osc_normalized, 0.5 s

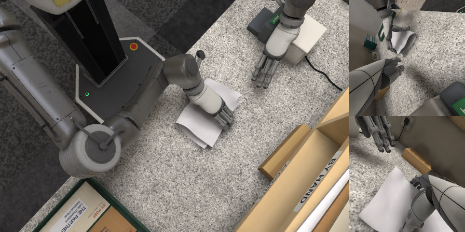R 547 30 11, 2 0 -100, 100 5 2, 104, tips 6 -32 121, 25 133 121, 7 133 121, -11 132 119. L 614 288 75, 37 21 -91, -4 98 21, 37, tips 30 -105 101, 29 -154 104, 5 -162 114, -19 -156 105. Camera 623 -233 953, -15 17 -97, 75 66 -1

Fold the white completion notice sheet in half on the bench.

[-0.030, -0.004, 0.019, 0.007, -0.011, -0.001, -1.00, -0.004, 0.068, 0.037, 0.000, -0.035, 0.020, 0.000, -0.011, 0.001, 0.000, -0.029, 0.024, 0.000, 0.000, 0.000, 0.000, 0.000, 0.000, 0.27, 0.000, 0.000, 0.000, 0.000, 0.000, 0.000, 0.000, 0.000, 0.000, 0.000, 0.000, 0.000]
